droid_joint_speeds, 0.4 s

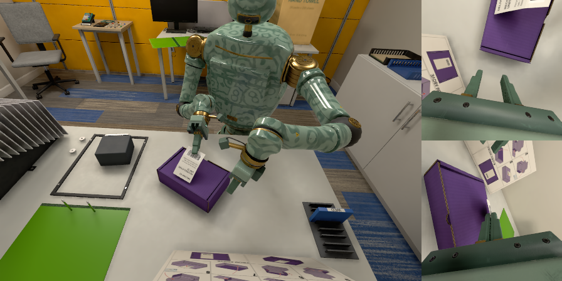R joints 34 5 -47 123 14 -86 -26, 535 24 902, 85 36 -39, 42 -1 91, 0. L joints 89 42 -66 90 118 -109 -11, 596 208 912, 13 -22 -97, -99 1 -13, 40. Torso joints 222. Base. Camera 936 306 1409, -64 -35 -68, -51 86 4

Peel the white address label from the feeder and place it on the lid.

[-0.15, 0.10, -0.13, -0.06, -0.28, 0.25, 0.08, 1.00, 0.00, 0.00, 0.00, 0.00, 0.00, 0.00, 0.00, 0.64, 0.000, 0.000, 0.000, 0.000]
